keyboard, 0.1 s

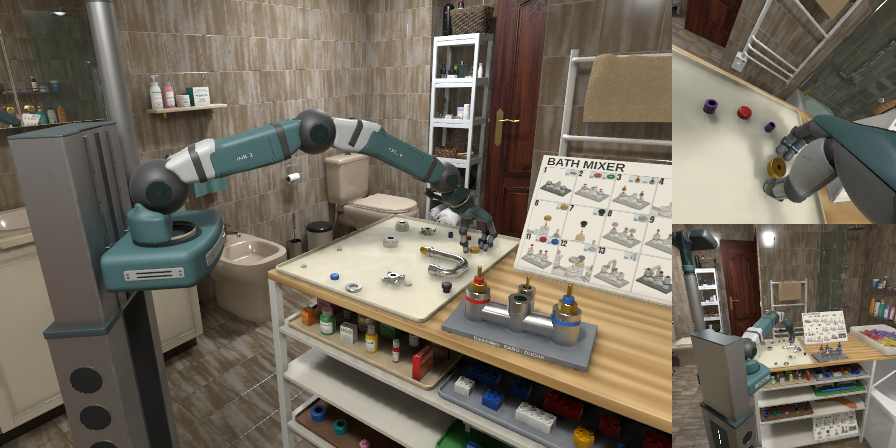R 364 459 1151, 0 100 0, 95 0 31, 38, tips 15 20 125, 24 73 125, 6 73 125. Base. Camera 1359, -1 31 95, 100 4 0

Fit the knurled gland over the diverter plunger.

> x10
